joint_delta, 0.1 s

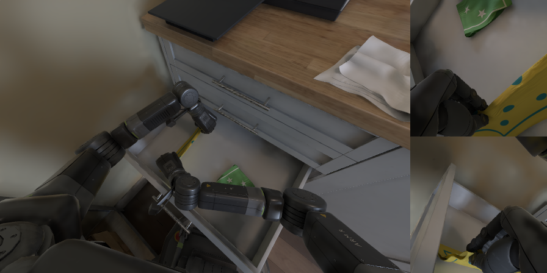R joints 50 -2 -92 97 -10 -58 56, 339 250 561, 21 26 -94, 59 74 33, 0, tips 13 37 125, 24 46 124, 4 48 126, -12 48 122, -27 49 110. L joints 59 31 -51 88 65 -83 -77, 538 152 561, 29 23 -93, 37 87 32, 0, tips 15 -39 125, 24 -49 125, 4 -49 126, -12 -47 122, -28 -49 109. Torso joints 109. Base. Head 14 46. Camera 211 21 1153, 44 17 -88, 23 -97 -7

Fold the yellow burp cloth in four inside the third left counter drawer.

R488533490528475514504500t505525490i496490496m501493496r500500500l500501500 L494488483515475510527500t503475490i495513494m500507497r500500500l500500500 B500500500
